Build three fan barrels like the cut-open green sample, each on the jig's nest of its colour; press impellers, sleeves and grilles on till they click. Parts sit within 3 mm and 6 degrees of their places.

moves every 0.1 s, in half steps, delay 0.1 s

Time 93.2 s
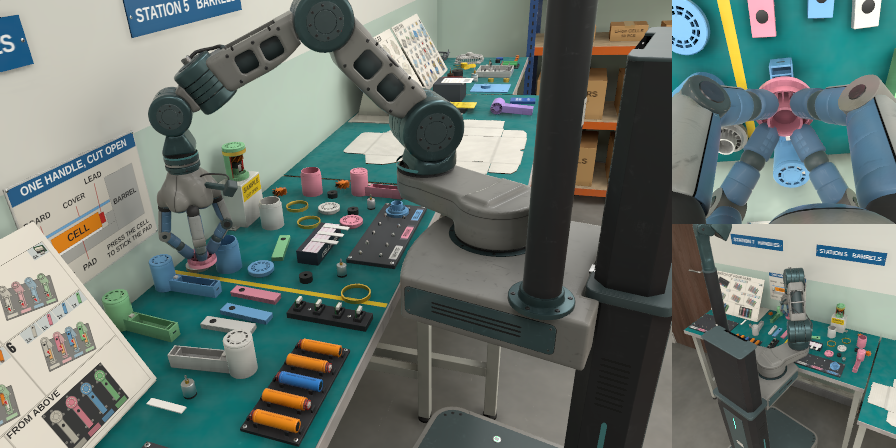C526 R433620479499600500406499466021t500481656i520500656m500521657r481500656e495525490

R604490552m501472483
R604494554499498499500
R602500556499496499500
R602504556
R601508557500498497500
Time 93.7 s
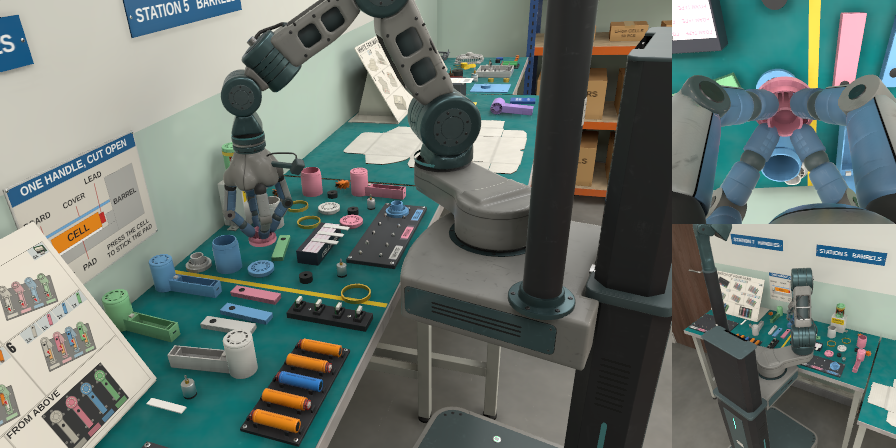C526 R460618493499600500407499464021t500481656i520500656m500521657r481500656e519515500

R601510557500498497500
R601514560500496497500t500514493i478500487m501475486r519500489
R599516558t500511495i483500491m502480489r514500492
R598518560t500513494i480500489m502477487r517500490
R596520558500498500500t500515493i477500487m502474485r520500489
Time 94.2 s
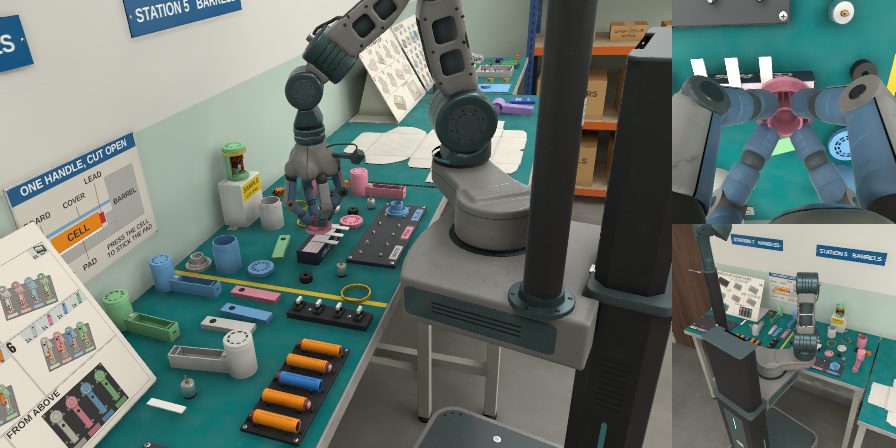C526 R487622508499600500408499461021t500481656i520500656m500521657r481500656e540511507

R596524558t500513494i480500489m502477487r517500491e567500515
R595526560500498497500t500515493i477500487m502474485r520500489e564506514
R592528557500498497500t500517491i474500484m502472482r523500486e556506511
R584528554500498500500m502472482e551508508
R565528541500498500500m502472483
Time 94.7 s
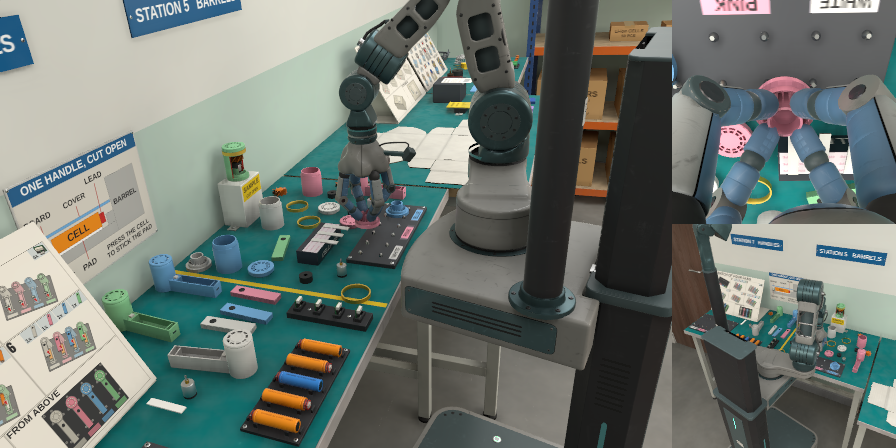C526 R509628522500600500408500460021t500481656i520500656m500521657r481500656e558511510

R545522529m502472483
R523512514m502472483r522500487
R507504505t500512494i482500490m502479488r515500492
Rt500511495i483500491m502479489r514500493
Rm502479489
R500502500m502479489
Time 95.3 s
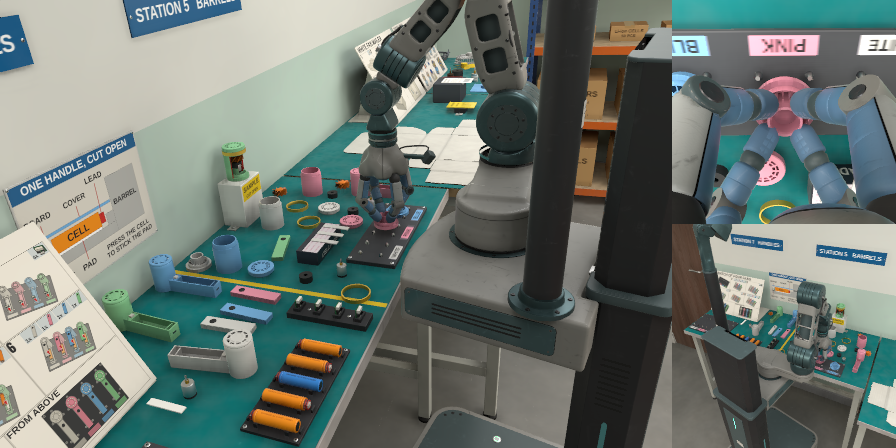C526 R520633528500600500409500459021t500481656i520500656m500521657r481500656e562512511

R500506500m503479489
R500512500m503479489
R500516500m503479489
R499514501m503479489e491508505
R500512500m503479489e496508501
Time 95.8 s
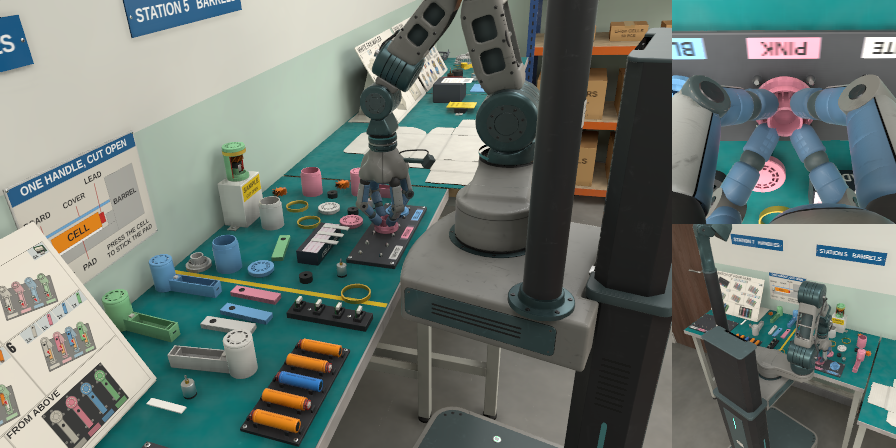C526 R520635528500600500409500459021t500481656i520500656m500521657r481500656e560512512

R500508500m503479489e497506503
Rm503479489e499502501
R500504500t501513494i480500489m503476487r517500491
Rt501515492i477500487m503474484r520500489
Rt501517491i474500485m503471482r523499487
Rt500513493i480500489m502478487r517500490
Rt500504498i493500497m501492496r506500497
R500502500t500499500i501500500m500501500r499500500
Rt500497500i504500500m500503500r497500500
Rt500495500i505500500m500505500r495500500
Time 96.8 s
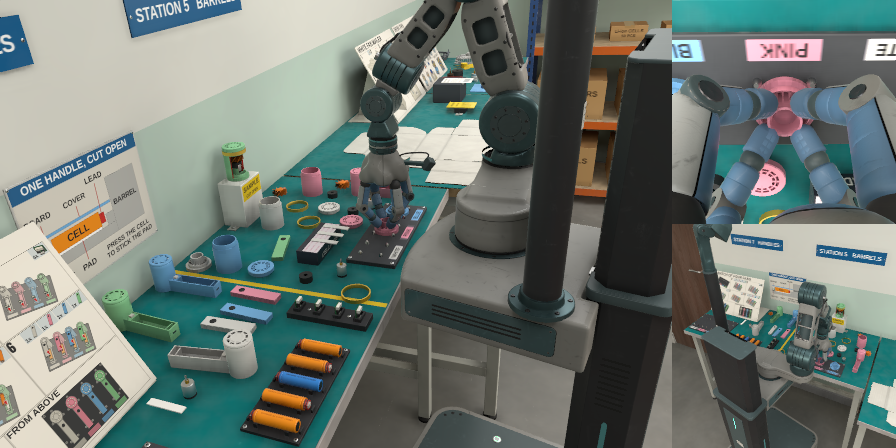C526 R520636528500600500409500459023t500480656i520500656m500522657r480500656e560513512

Rt500492500i508500500m500508500r492500500
R497496500t500493501i506500501m500506501r493500501
R493482498
R485466498500498500500
R461452492
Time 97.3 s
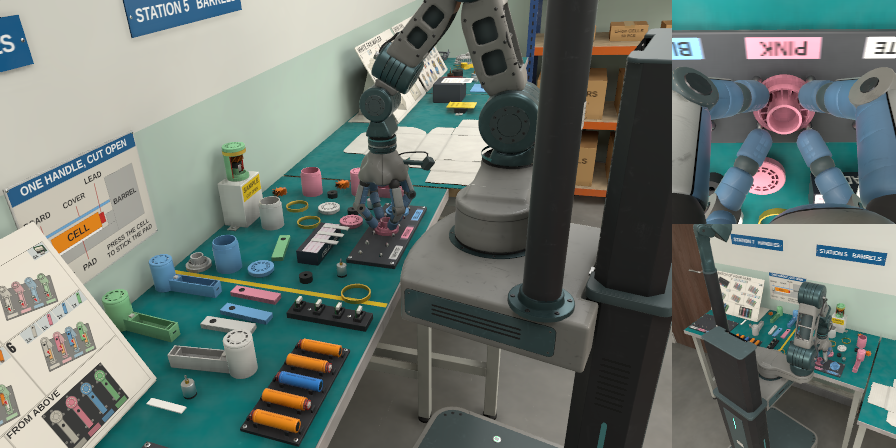C526 R519635528500600500409500459039t500471657i529500657m500529657r472500657e560513512

R434448490500498500500
R411452486500498500500
R402458484500496500500
R396464481e442512504
R395470479500496500500e432516505
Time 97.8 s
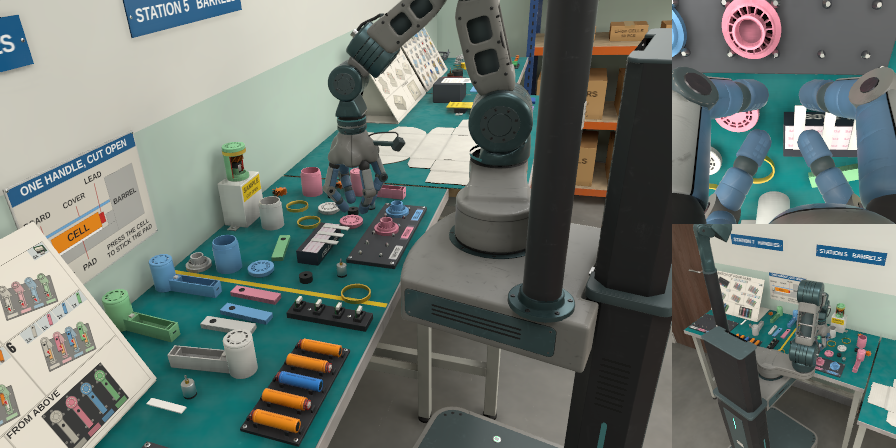C526 R502623525500600500410500457040t500471657i529500657m500530658r471500657e556512511

R395478479e425518504
R392484479500498500500e421522502
R391490478500496500500e415522499
R392492476e415522496
R391498475e411530494
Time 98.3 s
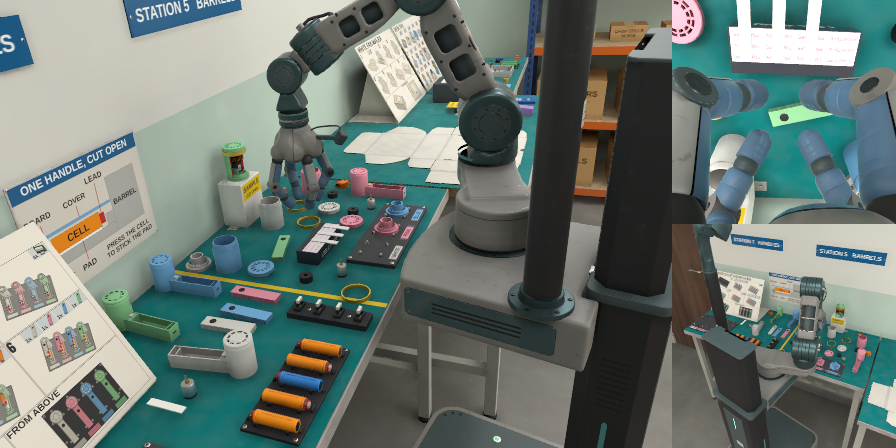C526 R473617520501600500411501454040t500471657i529500657m500530658r471500657e536517512

R392504476501496501500e411534492
R394510475
R394516472500496503500
R395520471
R398524471500498503500
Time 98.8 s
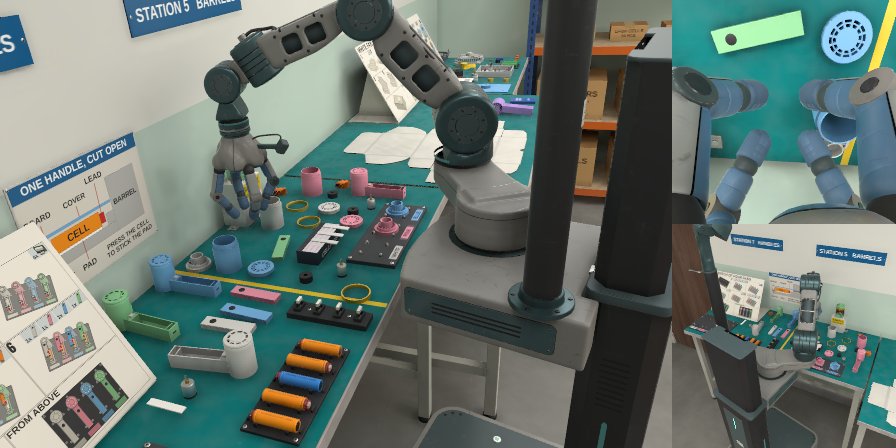C526 R448618514501600500412501452040t500471657i529500657m500530658r471500657e511526509

R402532470501496501500
R411536470
R433532474
R456526481500498503500
R478514490
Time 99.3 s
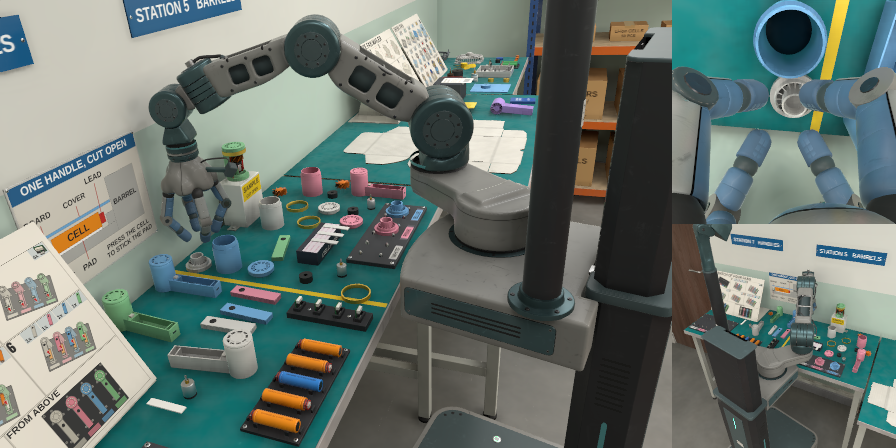C526 R421626506501600500414501450040t500471657i529500657m500530658r471500657e489539504

hold
hold
hold
R500516503
R500532503
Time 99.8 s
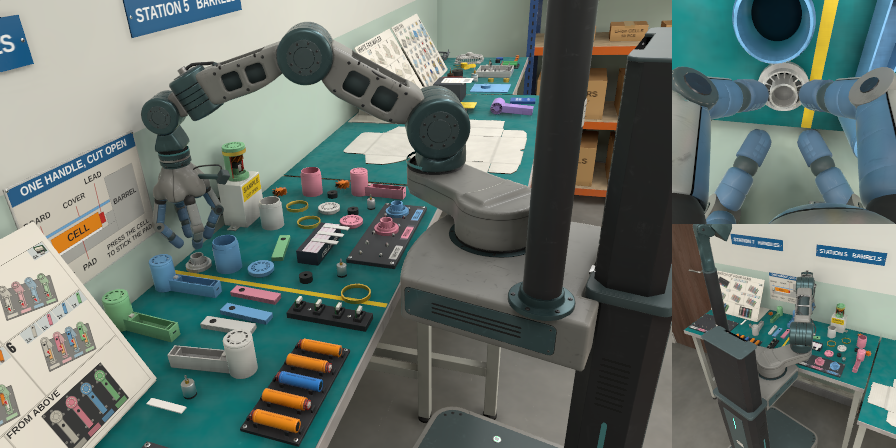C526 R418628505500600500414500449040t500471657i529500657m500530658r471500657e487540503

R501536501
R500532500
R501528499
R500524500
R500516500
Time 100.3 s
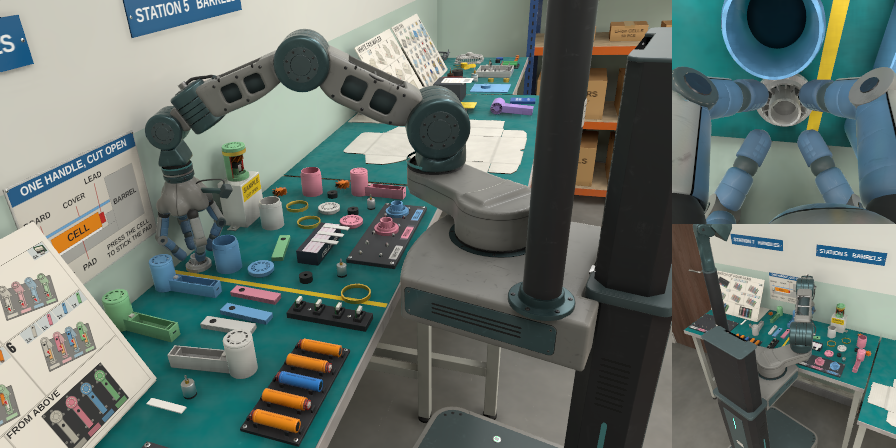C526 R418636505500600500414500449040t500471657i529500657m500530658r471500657e485544503

R500510500t500505500i495500500m500494500r505500500
R500508500t500510500m500490500r509500500
Rt500507500m500495500r504500500
Rt500505500i495500500m500495500r504500500
Rt500502500i495500500m500497500r503500500
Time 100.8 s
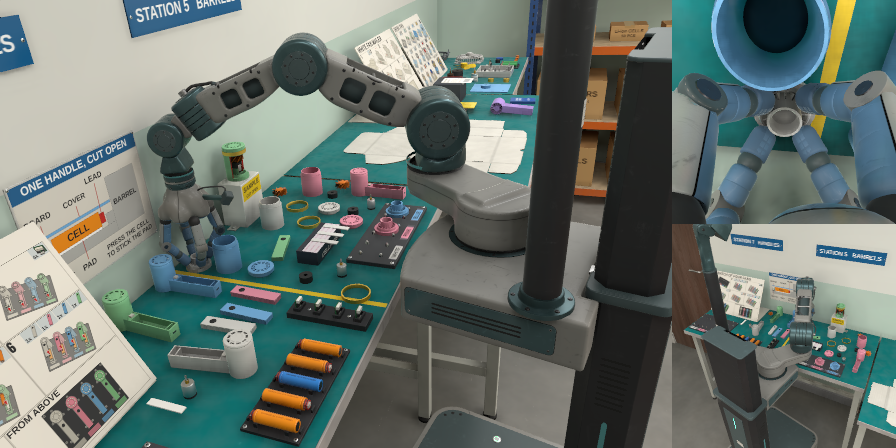C526 R418639505500600500414500449027t500477657i525500657m500524658r477500657e484545503

Rt500501500i498500500m500499500r501500500
Rt500507496i490500495m500489494r510500495
R500496500t500514493i480500489m500478488r520500489
R501472499t500518490i474500484m500472483r527500484
R503442497500502500500t500518490i474500484m500471483
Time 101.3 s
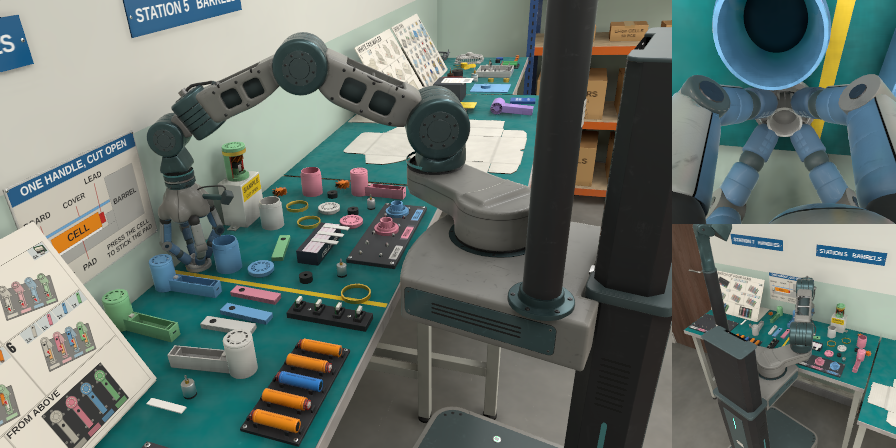C526 R418638505500600500414500449022t500480657i521500657m500521657r480500656e484545503

R512412492t500518490i474500484e531464499
R523398487500502500500
R546400482500504500500
R568412479
R590434480
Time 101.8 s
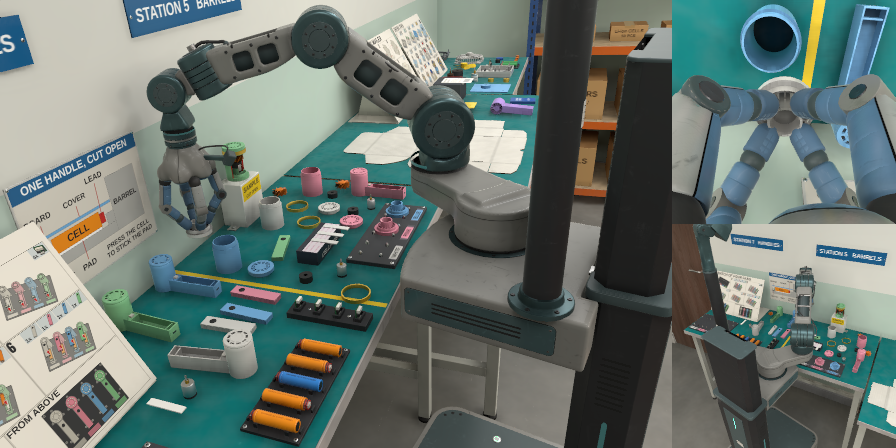C526 R425615502499600500413499451020t500481656i520500656m500520657r481500656e494534503

R607456487500502497500
R615478496500504497500
R616492500
R617506504499504499500
R619516508
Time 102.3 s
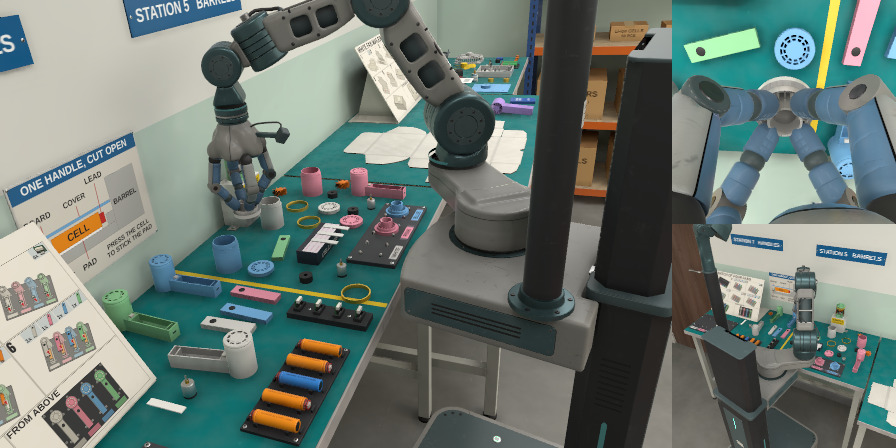C526 R453607500499600501412499453020t500481656i520500656m500520657r481500656e519519504

R618524511500502497500
R615528514500502497500
R611534515499504499500
R608538518
R608544518499502499500
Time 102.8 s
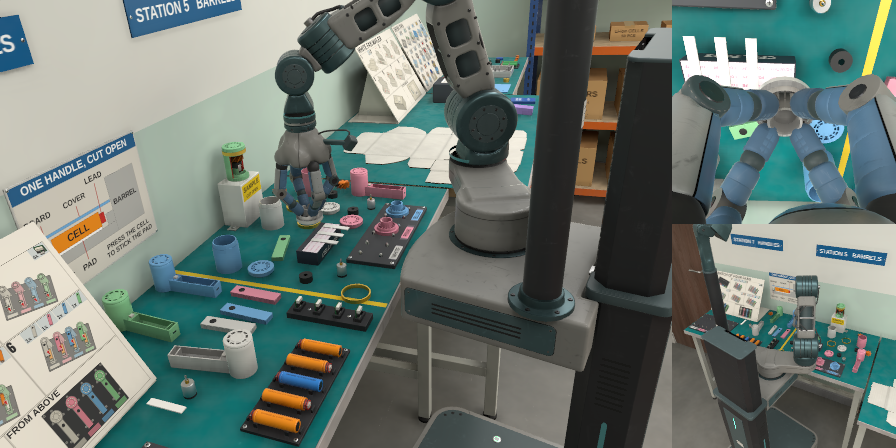C526 R483614503499600500410499456020t500481656i520500656m500520657r481500656e544513506

R604550516500502497500
R598554516500504497500
R586556514e536504495
R563550510e520508492
R541542503500502500500t500516492m500471482r526501484e505510493
